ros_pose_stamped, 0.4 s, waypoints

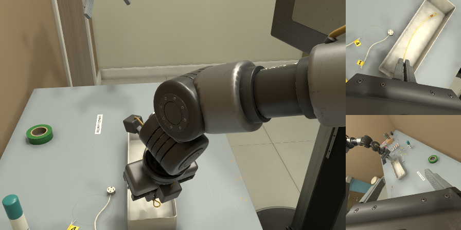R 500 -392 272, 37 81 -45, 76 -55 -36, 110. L 570 73 55, 1 -43 -90, -100 -4 1, 5. Camera 726 502 532, -35 -76 -55, -91 42 0
right_pose: {position: {x: 0.5003, y: -0.3917, z: 0.2723}, orientation: {x: -0.797, y: -0.303, z: -0.373, w: 0.366}}
right_gripper: {position: 0.1100}
left_pose: {position: {x: 0.5697, y: 0.0730, z: 0.0553}, orientation: {x: 0.705, y: -0.674, z: 0.157, w: 0.155}}
left_gripper: {position: 0.0054}

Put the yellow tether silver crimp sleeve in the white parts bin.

right_pose: {position: {x: 0.5002, y: -0.3917, z: 0.2724}, orientation: {x: -0.797, y: -0.303, z: -0.373, w: 0.366}}
left_pose: {position: {x: 0.5707, y: 0.0774, z: 0.0220}, orientation: {x: 0.705, y: -0.674, z: 0.158, w: 0.155}}
left_gripper: {position: 0.0000}
